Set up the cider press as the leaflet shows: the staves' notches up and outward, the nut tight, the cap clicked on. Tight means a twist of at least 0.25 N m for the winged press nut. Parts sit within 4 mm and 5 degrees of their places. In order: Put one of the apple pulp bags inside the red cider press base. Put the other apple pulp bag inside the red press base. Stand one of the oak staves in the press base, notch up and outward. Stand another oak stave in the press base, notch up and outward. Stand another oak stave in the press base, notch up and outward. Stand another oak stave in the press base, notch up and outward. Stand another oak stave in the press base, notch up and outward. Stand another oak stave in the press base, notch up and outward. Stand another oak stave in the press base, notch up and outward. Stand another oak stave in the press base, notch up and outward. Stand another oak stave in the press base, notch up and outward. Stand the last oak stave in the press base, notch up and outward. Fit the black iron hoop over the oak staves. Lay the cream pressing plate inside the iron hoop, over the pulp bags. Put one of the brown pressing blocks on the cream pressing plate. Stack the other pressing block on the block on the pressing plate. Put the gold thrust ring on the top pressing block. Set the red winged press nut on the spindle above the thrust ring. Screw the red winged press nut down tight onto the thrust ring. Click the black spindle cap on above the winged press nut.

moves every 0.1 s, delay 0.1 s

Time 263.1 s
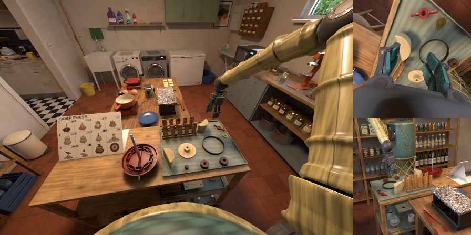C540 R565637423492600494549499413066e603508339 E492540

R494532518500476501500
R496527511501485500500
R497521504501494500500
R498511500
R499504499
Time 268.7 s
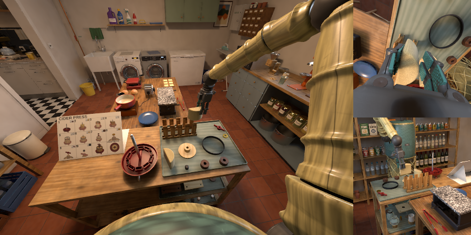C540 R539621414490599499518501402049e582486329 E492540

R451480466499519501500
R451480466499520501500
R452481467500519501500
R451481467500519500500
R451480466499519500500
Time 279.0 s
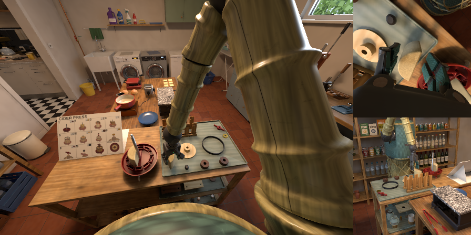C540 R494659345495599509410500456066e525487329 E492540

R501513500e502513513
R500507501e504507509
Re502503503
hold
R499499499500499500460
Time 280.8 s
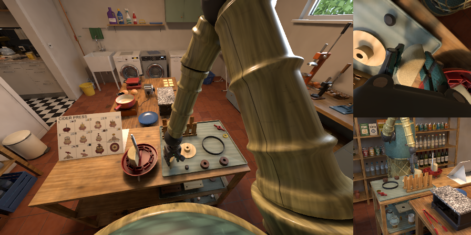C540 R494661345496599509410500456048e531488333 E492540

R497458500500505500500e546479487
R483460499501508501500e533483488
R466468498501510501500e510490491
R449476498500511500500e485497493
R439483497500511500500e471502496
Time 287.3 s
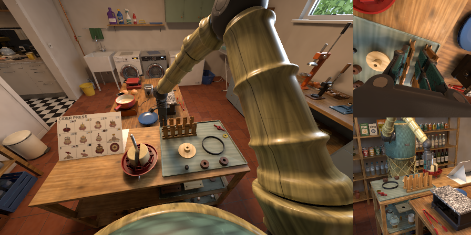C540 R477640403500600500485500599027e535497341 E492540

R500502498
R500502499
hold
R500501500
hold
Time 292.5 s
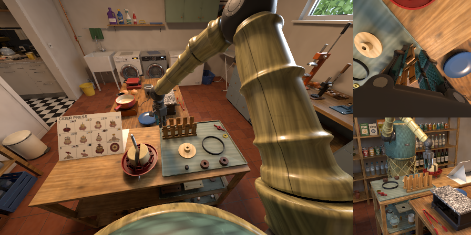C540 R475638399500600500445500583027e541498343 E492540

R511504509500529500500e489497496
R508503507500522500500e491498497
R505503505500515500500e493499498
R503502503501508500500e496499499
R501502500
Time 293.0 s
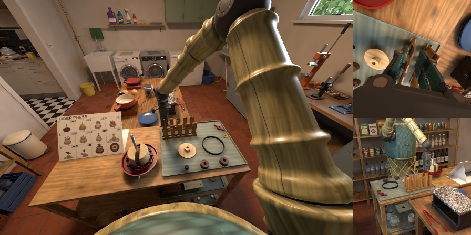C540 R479640404500600500485500599027e537497342 E492540

R500501499
R500501500
R500502500
hold
hold
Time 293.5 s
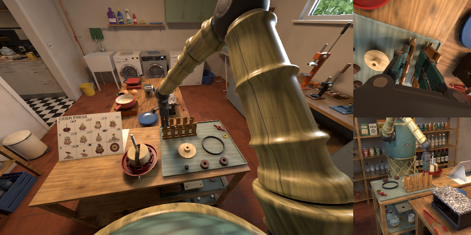C540 R480641404500600500485500599027e537497342 E492540

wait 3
R499500500
hold
R499500499
hold
hold
R499505500
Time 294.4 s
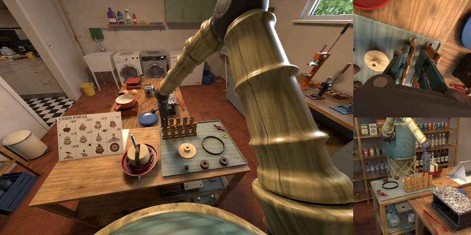C540 R479641403500600500485500599027e537497342 E492540

R499511500
R499516500499500500500
R499518501
R500516500
R500512500
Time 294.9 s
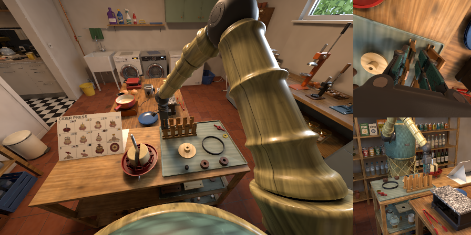C540 R479650404500600499485501599027e534502345 E492540

R500506500
hold
hold
R500500499500500500473
hold
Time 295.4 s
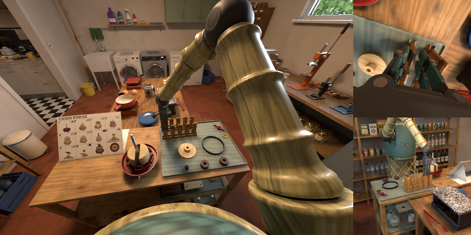C540 R479651404500600500485500599022e533503346 E492540

hold
hold
R500499500
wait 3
R500493500
R500485500e506492495
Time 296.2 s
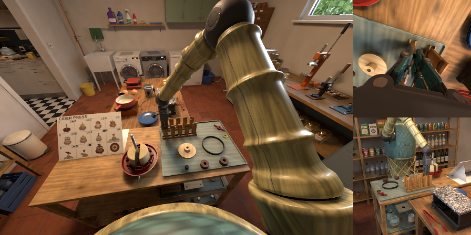C540 R479651404500600499485501599008e534503345 E492540

R500475499500499500500e509487492
R499470498500496500500e510484490
R494477495500486499500e510490494
R488488491500476499500e510498500
R485494487500467500500e512502504
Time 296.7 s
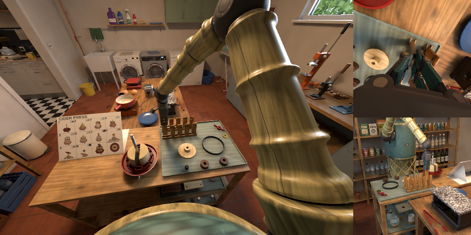C540 R477639402501600500470500595008e539497342 E492540

R483494485500460500500e514504505
R481493483500457500500e514507506
R481492483500457500500e514508507
R481493483499456500500e513508508
R481494483499456500500e511510509
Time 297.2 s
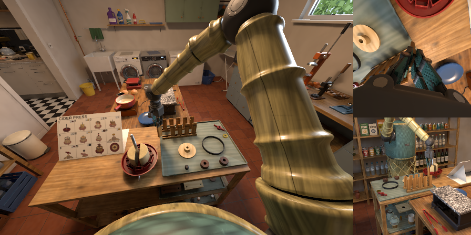C540 R467635393501600500412500547008e546500346 E492540

R481494483500457501500e510511508
R481493483500457501500e509511508
R481492483500456500500e507513509
R480493483500456500500e505513509
R480494483500457500500e503514509
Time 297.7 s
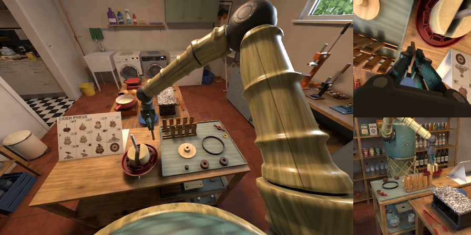C540 R457631384500600500406500465008e550507350 E492540

R481493483500457500500e502514508
R481493483500456500500e501514508
R481493483500456500500e499514508
R481493483500457500500e498513508
R482494483500458500500e496513507
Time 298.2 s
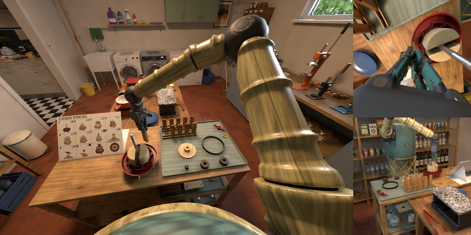C540 R446627375500600500463500407008e550514354 E492540

R485495486500464500500e496511506
R488498489500472500500e496510505
R492505493500483500500e496510505
R496513497500493500500e496509504
R499511499
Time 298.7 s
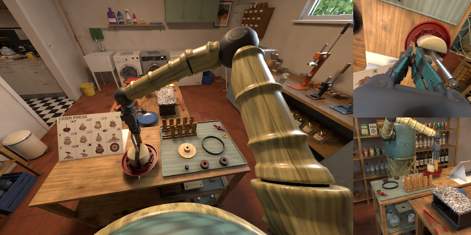C540 R440628369500600500515500401008e547519357 E492540

R500505500
R500502500500500500500
hold
R500501500
hold
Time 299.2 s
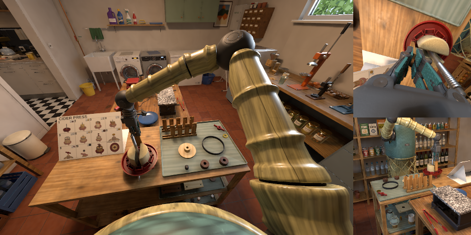C540 R440630369500600500515500401008e547520357 E492540

R500500499
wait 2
R500500500
hold
R500501499
R500503498
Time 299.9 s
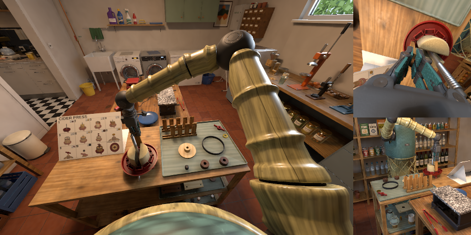C540 R440631369500600500515500401008e547520357 E492540

R500504498
R500504498
R500504498
R500505498
R500505499
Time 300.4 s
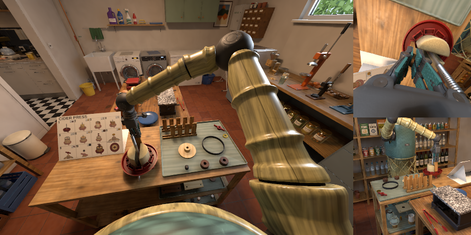C540 R440633368500600500515500401008e546521358 E492540

R500505500
R500505500
R500505500
R500505500
R500505500
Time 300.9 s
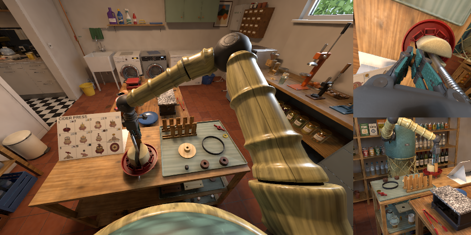C540 R440636368500600500515500401008e545522358 E492540

R500505500
R500505500e501505503
R500504500
R500504500
R500504499
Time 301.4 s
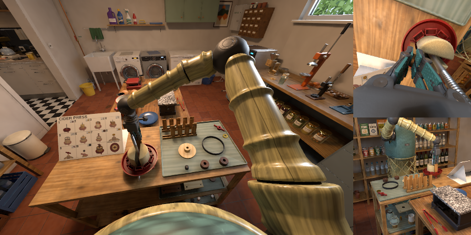C540 R440639368500600500515500401008e545524359 E492540

R500504499500500500515
R500502500500500500511
hold
hold
hold
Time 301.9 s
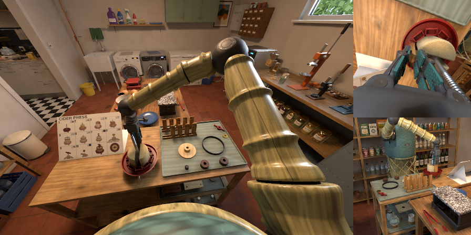C540 R440641368500600500515500401019e545524359 E492540

hold
R500493500
R500485500
R502477501e508490496
R506474504e513490496
R519485513e521495498
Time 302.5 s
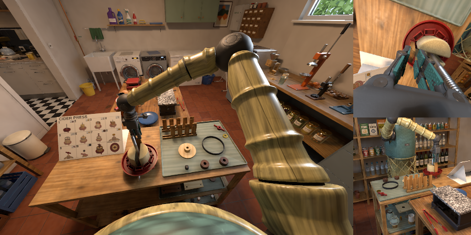C540 R441632369500600500515500401019e548520358 E492540

R532498522e531502501
R544504531e540506502
R552506536500500500508e545509502
R554506537e546509500
R554506537e544509498
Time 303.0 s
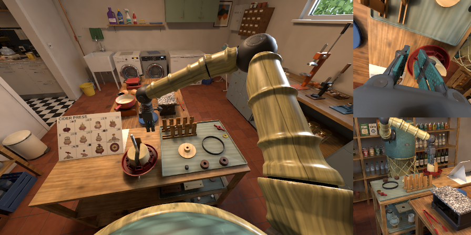C540 R465633386500600500515500401027e570523358 E492540

R554506538500501499500e541510497
R553506538e539511496
R546506532e532510496
R537506526e524509497
R521510516
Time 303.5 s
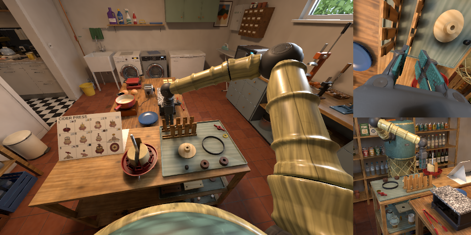C540 R491636404500600500515500401027e590529356 E492540

R508515506
R501512501
R500505500
R500501500
R500502499
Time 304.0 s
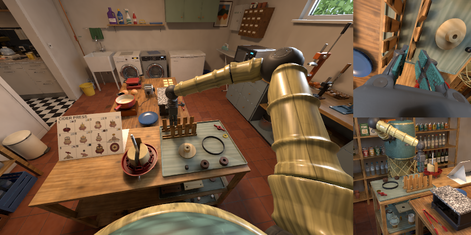C540 R494641406500600500514500401027e590531357 E492540

hold
R499501500
hold
hold
R499505499
R499511499
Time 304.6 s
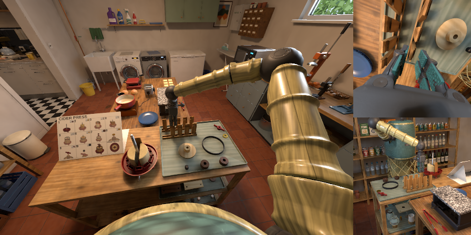C540 R494642406500600500514500401027e590532357 E492540

R499516499
R499518500e498512505
R499516500
R499513500
R499506500
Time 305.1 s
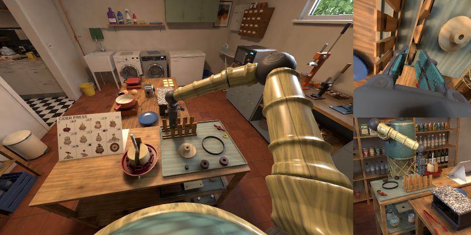C540 R493650406500600500515500401027e588536359 E492540

hold
hold
R500500500500500500473
R500500500
hold
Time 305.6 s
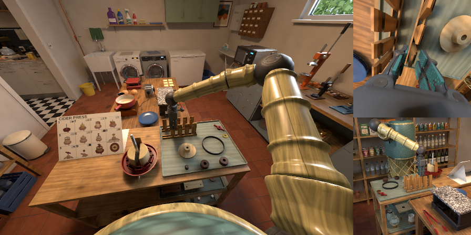C540 R493651406500600500514500401015e588536359 E492540

hold
hold
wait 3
R500492499
R500483499500502500500
R498474499500508500500
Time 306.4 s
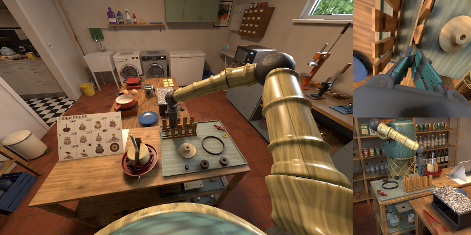C540 R493648405500600500513500401008e589534358 E492540

R494471498500514500500e500484494
R481477493500522500500e488484497
R469487487499528500500e473483500
R459491483499532500500e463482501
R455491482500534500500e459482500
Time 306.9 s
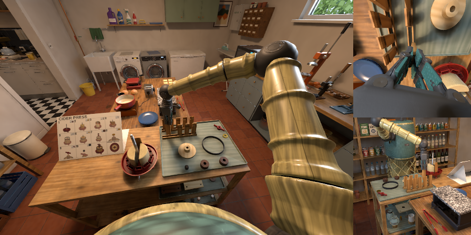C540 R481637401500600499469500405008e579525357 E492540

R454491481500535500500e457482499
R455490482500535501500e456482497
R455491482500534501500e456482494
R455491481500534500500e454483492
R455491481500535500500e453483490
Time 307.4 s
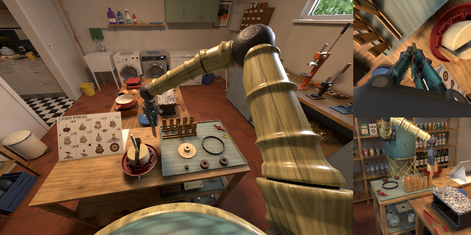C540 R456632391500600500417500444008e554514355 E492540

R455491481500535500500e454483488
R455491482500535501500e454484486
R456491482500534501500e454485484
R456490481500535501500e454486482
R459492479500535500500e455487479
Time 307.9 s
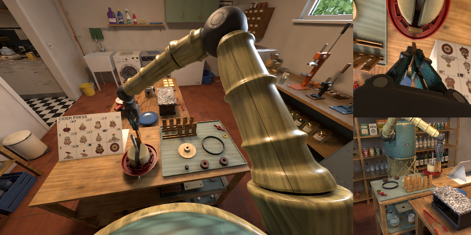C540 R432628380500600500400500508008e527506346 E492540

R472493474500537500500e464481475
R489495469500537501500
R505496468500533501500
R515499470499527500500
R513507481499517500500e498487488
